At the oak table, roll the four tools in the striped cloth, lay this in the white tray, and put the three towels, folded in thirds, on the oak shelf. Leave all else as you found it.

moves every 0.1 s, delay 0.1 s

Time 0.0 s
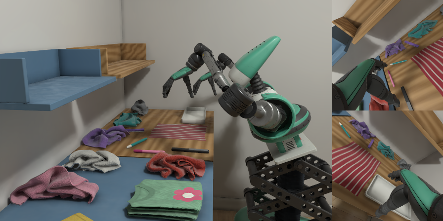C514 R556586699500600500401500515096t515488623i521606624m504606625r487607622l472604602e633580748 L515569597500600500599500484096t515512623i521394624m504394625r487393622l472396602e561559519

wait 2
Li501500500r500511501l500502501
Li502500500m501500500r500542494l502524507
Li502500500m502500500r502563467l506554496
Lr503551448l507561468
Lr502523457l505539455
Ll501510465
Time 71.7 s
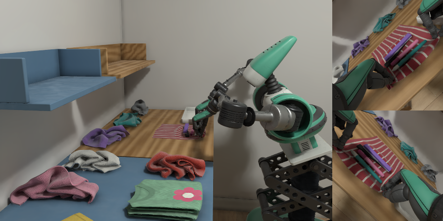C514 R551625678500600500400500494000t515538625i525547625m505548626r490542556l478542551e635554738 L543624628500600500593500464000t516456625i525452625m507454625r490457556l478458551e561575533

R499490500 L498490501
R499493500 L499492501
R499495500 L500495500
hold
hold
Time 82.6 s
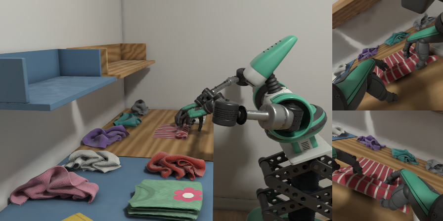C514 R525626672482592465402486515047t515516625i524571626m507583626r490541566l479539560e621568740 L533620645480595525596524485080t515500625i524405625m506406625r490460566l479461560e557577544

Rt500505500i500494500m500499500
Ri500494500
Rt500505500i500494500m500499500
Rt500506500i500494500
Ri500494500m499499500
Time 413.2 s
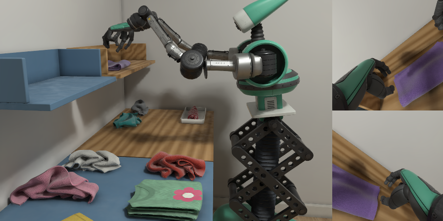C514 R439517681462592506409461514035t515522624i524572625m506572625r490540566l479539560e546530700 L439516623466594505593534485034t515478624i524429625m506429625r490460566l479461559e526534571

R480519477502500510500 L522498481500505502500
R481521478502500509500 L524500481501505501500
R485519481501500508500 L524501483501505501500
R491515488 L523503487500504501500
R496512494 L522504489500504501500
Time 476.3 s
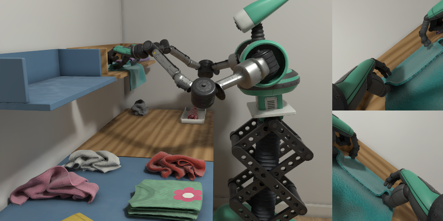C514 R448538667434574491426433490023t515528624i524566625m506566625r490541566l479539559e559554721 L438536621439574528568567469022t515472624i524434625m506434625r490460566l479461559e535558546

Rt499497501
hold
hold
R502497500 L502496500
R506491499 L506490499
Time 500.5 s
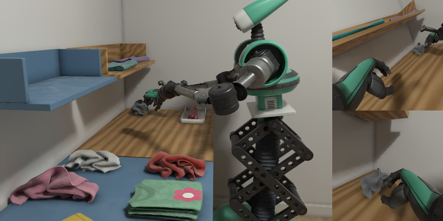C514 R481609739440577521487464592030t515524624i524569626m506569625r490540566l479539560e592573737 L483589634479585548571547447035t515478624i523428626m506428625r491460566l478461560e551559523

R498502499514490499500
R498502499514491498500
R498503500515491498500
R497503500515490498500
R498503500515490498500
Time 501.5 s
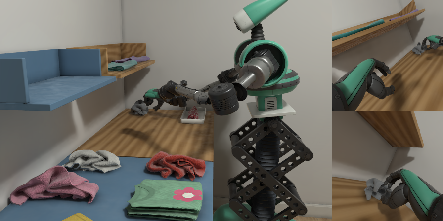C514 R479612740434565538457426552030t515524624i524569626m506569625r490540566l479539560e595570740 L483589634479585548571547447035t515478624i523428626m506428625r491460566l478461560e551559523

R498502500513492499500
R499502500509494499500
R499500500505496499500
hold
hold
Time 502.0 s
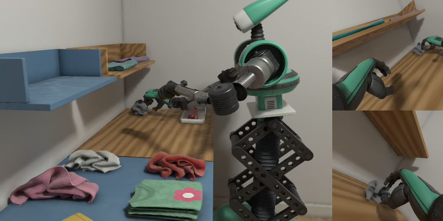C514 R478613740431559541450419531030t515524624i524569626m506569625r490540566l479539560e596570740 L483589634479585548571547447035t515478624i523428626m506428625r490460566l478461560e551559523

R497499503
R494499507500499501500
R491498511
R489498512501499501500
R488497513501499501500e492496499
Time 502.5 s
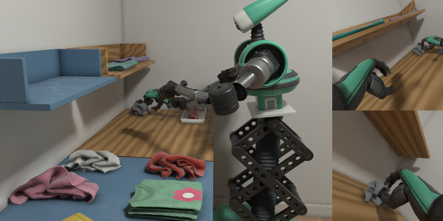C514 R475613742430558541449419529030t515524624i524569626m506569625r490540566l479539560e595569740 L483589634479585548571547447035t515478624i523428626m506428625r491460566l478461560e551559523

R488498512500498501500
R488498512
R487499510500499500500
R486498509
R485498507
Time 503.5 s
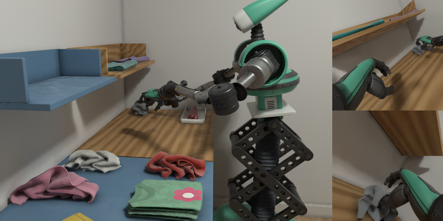C514 R462612751428557539450418528030t515524624i524569626m506569625r490540566l479539560e586570736 L483589634479585548571547447035t515478624i523428626m506428625r490460566l478461560e551559523

hold
hold
R500499498500503500500
R499498496500505500500
R498498494500507500500
R498497494500508500500
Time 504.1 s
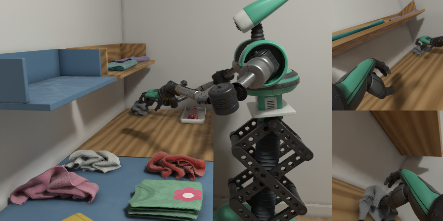C514 R462612751430557542451418529030t515524624i524569626m506569625r490540566l479539560e585570735 L483589634479585548571547447035t515478624i523428626m506428625r491460566l478461560e551559523

R498498493500509501500
R499498494500509501500
R499499493501509500500
R499498494501508500500
R499498494501508500500
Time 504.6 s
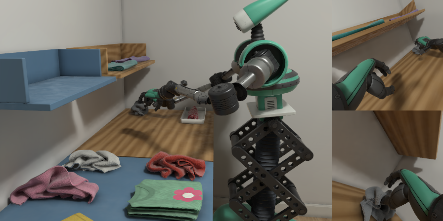C514 R461611748436557552456418536030t515524624i524569626m506569625r490540566l479539560e581573730 L483589634479585548571547447035t515478624i523428626m506428625r491460566l478461560e551559523

R499498495500507501500
R500499497
R500500499500501500500
R500500500
hold
hold
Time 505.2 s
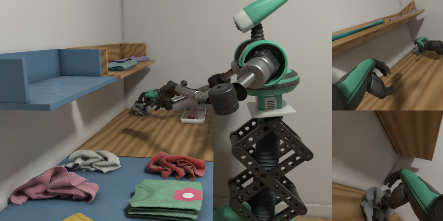C514 R461610746441556558460417539030t515524624i524569626m506569625r490540566l479539560e578575726 L483589634479585548571547447035t515478624i523428626m506428625r490460566l478461560e551559523

hold
Rt500504500i500494500m500495500
hold
Rt500504500i500494500m500495500
Rt500504500i500494500m500495500
Ri500494500m500495500
Rt500503500i500494499m500495500
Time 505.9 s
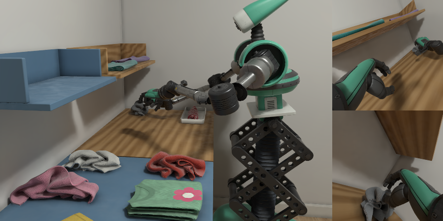C514 R461610746441556558460417539019t515529624i524562626m506563625r490540566l479539560e578575726 L483589634479585548571547447035t515478624i523428626m506428625r490460566l478461560e551559523

Rt500503500i500493499m500495500
Rt500504500i500494500m500495500
Rt500504500m500495500
Rt500504500i500495500m500495500
Rt499504500i500494499m500495500
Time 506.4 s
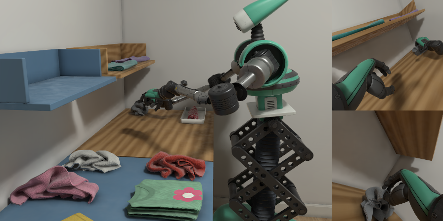C514 R461610746441556558460417539005t516534624i524553626m506555626r490540566l479539560e578575726 L483589634479585548571547447035t515478624i523428626m506428625r491460566l478461560e551559523

Rt499505500m500494500
Rt499506500m500494500
Rt500509497i498494498m500495497
Rt502524491i495488495m499488493r500500498l500500498
Rt504536483i493483492m498482488r500500497
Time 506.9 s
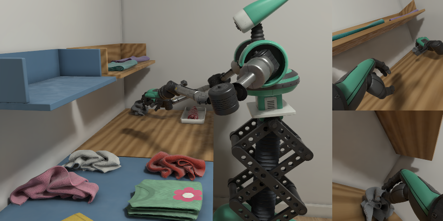C514 R461610746441556558460417539001t515534625i525549625m507551627r490540566l479539559e578575726 L483589634479585548571547447035t515478624i523428626m506428625r490460566l478461560e551559523

Rt504539481i493482491m497481488l501500497
R501501499r500500497
Rm498484490r500500497l501501497
R501501499
R500501499r500500497l500500498
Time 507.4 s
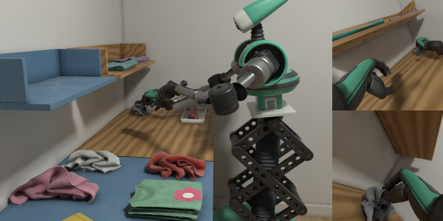C514 R461610746441556558460417539000t516538624i524549625m506548625r490540561l479540555e578575726 L483589634479585548571547447035t515478624i523428626m506428625r490460566l478461560e551559523

R500502499l500500498
R501502499r500501497l500500498
R501501499l500501498
hold
R500500499r500501499l500501499
Rl500501499
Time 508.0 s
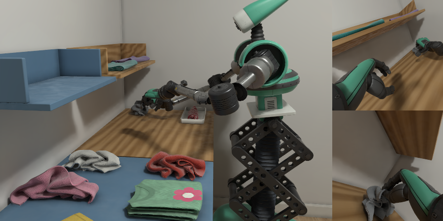C514 R461611745441556558460417539000t516539624i524549625m506548625r490541557l479541552e578576726 L483589634479585548571547447035t515478624i523428626m506428625r491460566l478461560e551559523

Rr499501499
Rr499501499
hold
Rr500501499
R501499500
R501498499
R503494496500498500500r500501500 L500501499
R505489492500496499500 L500501497
R507484488499495499500e511491516 L500501496
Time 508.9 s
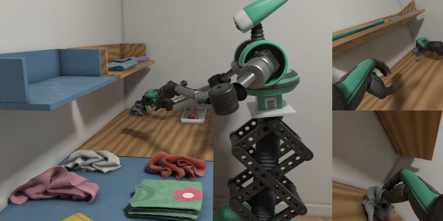C514 R462610744440556558460417539000t516539624i524549625m506548625r490543556l478542551e579575727 L483589633479585548571547447035t515478624i523428626m506428625r490460566l478461560e551559523

R508480484499493499500 L500501496
R509479481499492499500 L500502495
R509481477499492498500 L500503495
R507483474498492498500 L500503495
R506486472498491498500 L499502495
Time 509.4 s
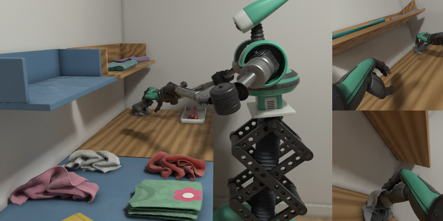C514 R466601735435558549453419535000t516539624i524549625m506547625r490543556l478542551e585571735 L483590631479585548571547447035t515478624i523428626m506428625r490460566l478461560e552559521

R505488470499491498500 L499502494
R505490469499492498500e502495504 L499502495
R504490468499492499500e500495503 L499502495
R504490468499491499500 L499502495
R505491468499491498500 L498503494
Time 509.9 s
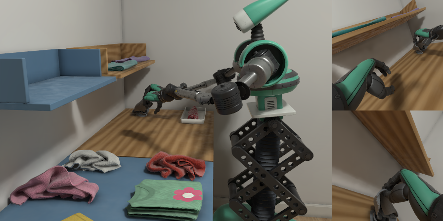C514 R469595719431562538446421529000t516539624i524549625m506547625r490543556l478542551e587569737 L482591629479585548571547447035t515478624i523428626m506428625r490460566l478461560e553558520

R505491468499492498500 L498503495
R505492468499492498500 L499502495
R506492468499491498500 L499502494
R508492468500491499500 L498503493
R509492468500491499500e498497501 L498503493
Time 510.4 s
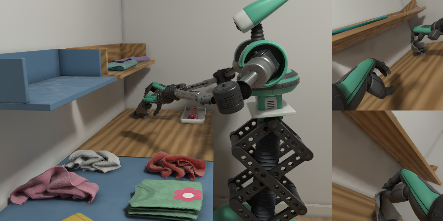C514 R471591701428565526439424522000t516539624i524549625m506547625r490543556l478542551e587568737 L482593626479585548571547447035t515478624i523428626m506428625r490460566l478461560e554557518

R509493468499491499500e497497500 L498503494
R509492470499492499500e498498500 L498503494
R512492471500492499500 L498503493
R515492473500491499500 L498503493
R518492476500491499500 L498502494
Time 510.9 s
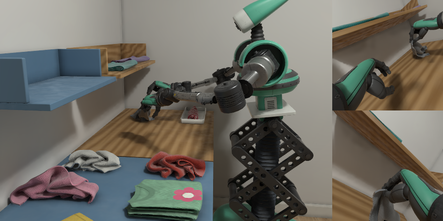C514 R476587685426566514435425512000t516539624i524549625m506547625r490543556l478542551e586568737 L480595622479585548571547447035t515478624i523428626m506428625r490460566l478461560e555556517

R520492479500491499500 L497502495
R520493483500492500500 L497502495
R517494487500493500500 L498502496
R513495491500495500500 L499501497
R508497494500497500500
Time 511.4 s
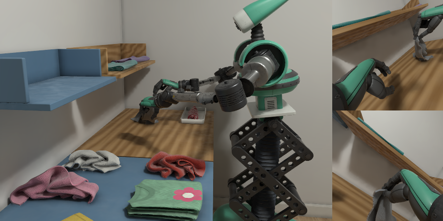C514 R486583674425567503433425503000t516539624i524549625m506547625r490543556l478542551e590566740 L479596620479585548571547447035t515478624i523428626m506428625r491460566l478461560e556554516

R504499498 L499500499
R502499499500499500500
hold
hold
hold
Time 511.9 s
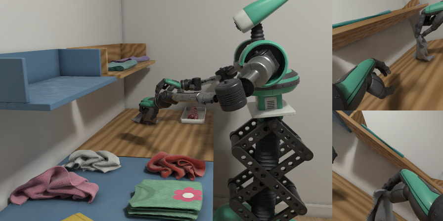C514 R488582672425567501433425500000t516539624i524549625m506547625r490543556l478542551e591566741 L478596619479585548571547447035t515478624i523428626m506428625r491460566l478461560e556554516

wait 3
R500498500
R500497499 L501499499
R500493496500498500500 L501497497501500499500
R500489494500497500500e496493502 L501495495502499499500
R500484492500497500500 L502494494502499499500
R500481490500496500500 L503494493502499498500
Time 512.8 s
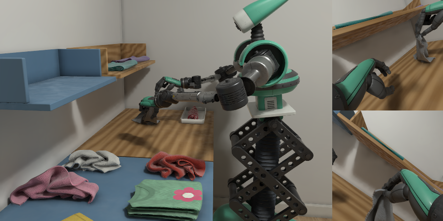C514 R488579671425567499433425499000t516539624i524549625m506547625r490543556l478542551e591564741 L479595618480585549572547449035t515478624i523428626m506428625r490460566l478461560e557553515

R500478488500495500500 L503492491503499498500
R500477487500494500500 L503492490503498498500
R500477486500494500500 L504491491503498497500
R500478486500494500500 L504491492503498497500
R500479487500494500500 L503492492502498497500
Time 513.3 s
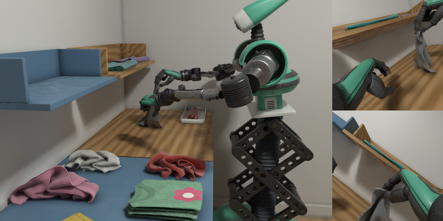C514 R488568664426567492434426493000t516539624i524549625m506547625r490543556l478542551e587561741 L481591613482583553575546453035t515478624i523428626m506428625r490460566l478461560e560550512

R500480487500494500500 L503493492502498497500
R500484489500495500500e492491499 L503494494502499497500
R500487491500496500500 L502495495501499498500
R500492495 L501497497
R500495497499499500500 L501498498500499499500
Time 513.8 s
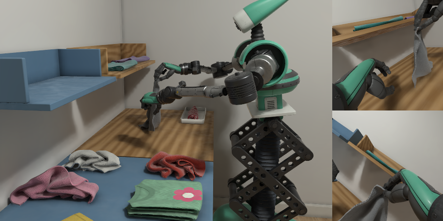C514 R488559658427567486434426487000t516539624i524549625m506547624r490543556l478542551e583557741 L482588610484582555578544456035t515478624i523428626m506428625r490460566l478461560e563547509

hold
hold
hold
hold
hold
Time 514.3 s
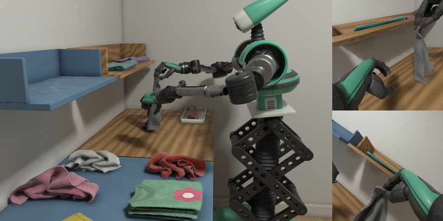C514 R488559657427567485434426487000t516539624i524548625m506547624r490543556l478542551e582557741 L482587610484582555579544457035t515478624i523428626m506428625r490460566l478461560e563547509

hold
hold
hold
hold
hold
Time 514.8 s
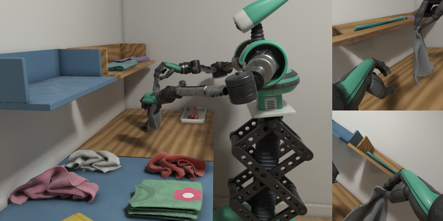C514 R488559657427567485434426487000t516539624i524548625m506547624r490543556l478542551e583557741 L482587610484582555579544457035t515478624i523428626m506428625r491460566l478461560e563547509

hold
hold
hold
hold
hold
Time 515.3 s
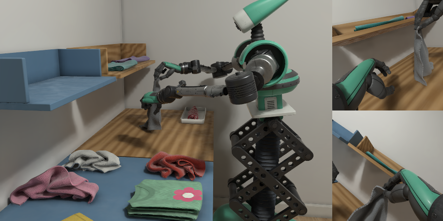C514 R488559657427567485434426487000t516539624i524548625m506547624r490543556l478542551e583557741 L482587610484582555579544457035t515478624i523428626m506428625r491460566l478461560e563547509

hold
hold
hold
hold
hold
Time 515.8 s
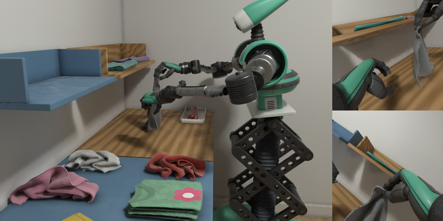C514 R488559657427567485434426487000t516539624i524548625m506547624r490543556l478542551e583557741 L482587610484582555579544457035t515478624i523428626m506428625r491460566l478461560e563547509

hold
hold
hold
hold
hold
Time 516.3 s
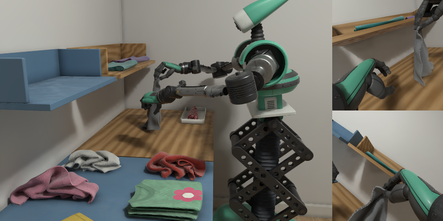C514 R488559657427567485434426487000t516539624i524548625m506547624r490543556l478542551e583557741 L482587610484582555579544457035t515478624i523428626m506428625r490460566l478461560e563547509

hold
hold
hold
hold
hold
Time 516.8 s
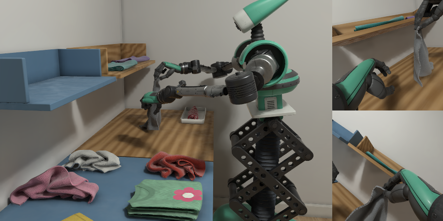C514 R488559657427567485434426487000t516539624i524548625m506547624r490543556l478542551e583557741 L482587610484582555579544457035t515478624i523428626m506428625r490460566l478461560e563547509

hold
hold
hold
hold
hold
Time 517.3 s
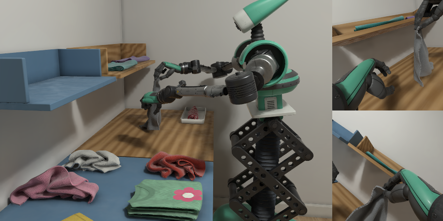C514 R488559657427567485434426487000t516539624i524548625m506547624r490543556l478542551e583557741 L482587610484582555579544457035t515478624i523428626m506428625r491460566l478461560e563547509

hold
hold
L502502502501498499500t500501500i500499500m500499500
L504504504503496497500t500505500i500494500m500495500
L507508507505493495500
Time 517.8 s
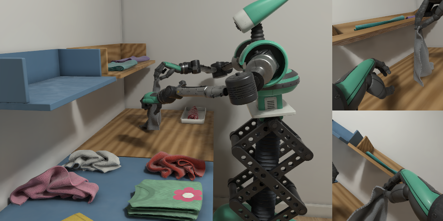C514 R488559657427567485434426487000t516539624i524548625m506547624r490543556l478542551e583557741 L483588610484582555580543459036t515479624i523428626m506427625r490460566l478461560e563547509

L509511510506490493500i500496500
L511513512507487492500
L511512512508486492500
L511513512508487492500
L511513512508487492500e505524508
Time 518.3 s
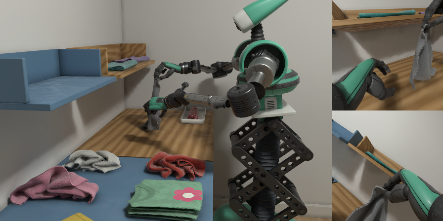C514 R488559657427567485434426487000t516539624i524548625m506547624r490543556l478542551e583557741 L487594616483577562592535481045t515483624i523423626m506423625r491460566l478461560e566558511

L511513513508487492500e505524510
L511513513508487492500e507526512
L512513512508487492500e508527513
L512513512508486493500e508527515
L509512514508486494500
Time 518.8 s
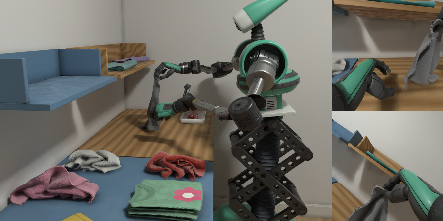C514 R488559657427567485434426487000t516539624i524548625m506547624r490543556l478542551e583557741 L492600622479571568597523505045t515483624i523423626m506423625r491460566l478461560e569571516

L507511515508486495500
L505512515508486496500
L504511515508485498500
L504511516508485498500
L504510516508485498500
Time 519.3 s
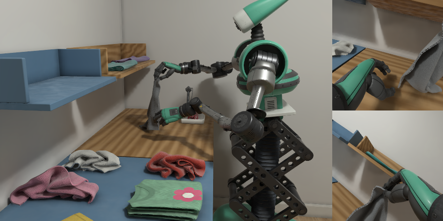C514 R488559657427567486434426487000t516539624i524548625m506547624r490543556l478542551e583557741 L495606630465561571593511536045t515483624i523423626m506423625r491460566l478461560e575587528

L504510516508485498500
L504510517507486498500e510520533
L502511519506488498500
L499511519505491499500
L499509517503495499500
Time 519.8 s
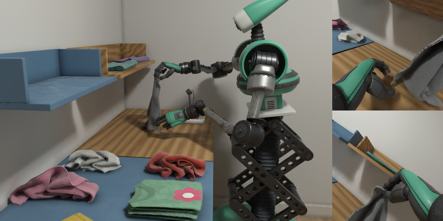C514 R488559657427567486434426487000t516539624i524548625m506547624r490543556l478542551e583557741 L496612639450554568581502558045t515483624i523423626m506423625r491460566l478461560e581599545

L499506512
L499502506
L499500502
hold
hold
L497501500t500497500i500503500m500502500
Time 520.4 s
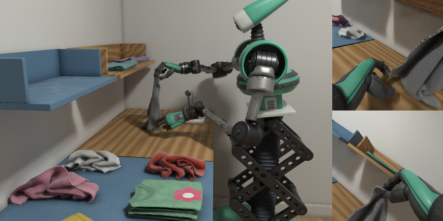C514 R488559657427567485434426487000t516539624i524548625m506547624r490543556l478542551e583557741 L495614643449553567579500561045t515483624i523423626m506423625r491460566l478461560e581601552

L494502500t500495500i500505500m500505500
L491502501i500505500
L490502501t500499500i500501500m501500500
L490503501t501491499i500505499m500503499r500500499l501500499
L490503501t500499500i500501500m500502500r499500500l501500500e492498502
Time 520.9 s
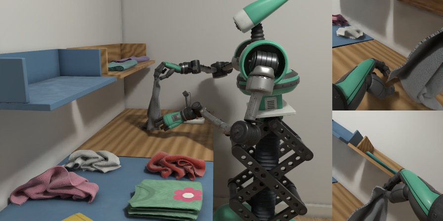C514 R488559657427567485434426487000t516539624i524548625m506547624r490543556l478542551e583557741 L492615643449553567580500561036t515479624i523427626m506427625r491460566l478461560e580601554

L490502503t501494499i500504499m500504499r500500499l500500499
L491502504t500503501i500499501m500500501r500500501l500500501
L492501505i500499500l500500501
L494501504l500500501
L496501502
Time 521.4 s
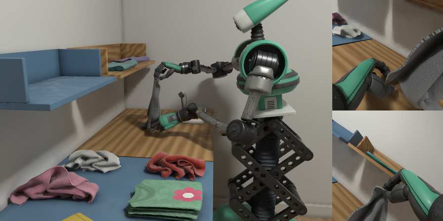C514 R488559657427567486434426487000t516539624i524548625m506547624r490543556l478542551e583557741 L487616645449553567580500561032t515476624i524429626m506429625r490460566l479461560e576601556

Ll500500499
L500499500r500500499
hold
Lt500496500i500502500m500503500
Lt500494500i500504500m500505500
Lt500494500i500504500m500506500
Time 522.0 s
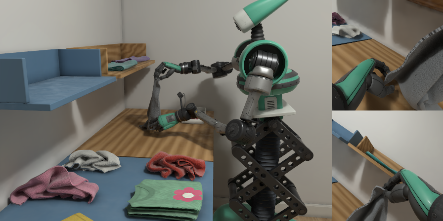C514 R488559657427567485434426487000t516539624i524548625m506547624r490543556l478542551e583557741 L486616646449553567580500561031t515476625i524430625m506430626r490460566l478461559e576601557

Lt500494500i500504500m500506500
Lt500495500i500504500m500506500
Lt500495500i500504500m500506500
Lt500495499i500504500m500506499
Lt500495499i500504500m500506499
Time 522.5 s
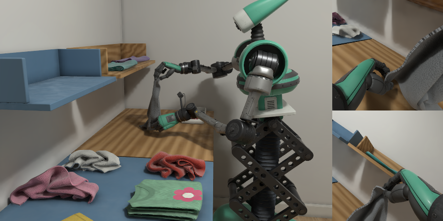C514 R488559657427567485434426487000t516539624i524548625m506547624r490543556l478542551e583557741 L486616646449553567580500561014t515467625i524436625m506440626r490460566l478461559e576601557

Lt500495500i500504500m500505500
Li500505500m500504500
Lt500497500i500505500m500504500
Lt500495500i500505500m500505500
Li500505500m500505500
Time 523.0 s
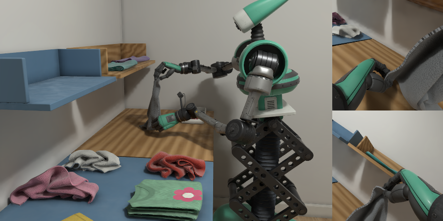C514 R488559657427567485434426487000t516539624i524548625m506547624r490543556l478542551e583557741 L486616646449553567580500561003t515462625i524443626m507446626r490460566l478461559e576601557

Lt500493500i500506500m500506500
Lt500496499i500507500m500507499
Li499508498
Lt500486496m499508496
Lt502471490i497511496m498513493r500499498l501500498
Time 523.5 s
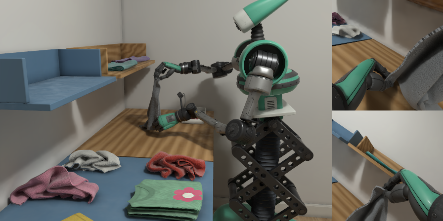C514 R488559657427567485434426487000t516539624i524548625m506547624r490543556l478542551e583557741 L486616646449553567580500561001t515465627i524448626m507449628r490460566l478461559e576601557

Lt504459482i495515493m497518488r500500497
Lt504456479i494517492m495520487r500500497l501500497
Lt504456479i493518491m495521487r500500497
Lt504456479r500500497l501500497
Lr500500497
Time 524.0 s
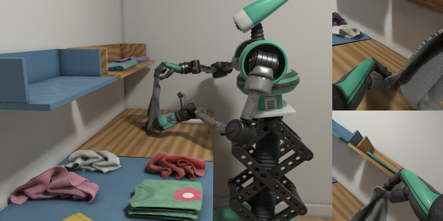C514 R488559657427567485434426487000t516539624i524548625m506547624r490543556l478542551e583557741 L486616646449553567580500561000t516463626i526448626m507449627r490460562l479461556e576601557

Lr500500497l500500498
Lr500500497l500500498
Ll500499498
Lr499499498
L500498498499501500500l500499499
R500499501500499500500 L499495494498503501500l500499499
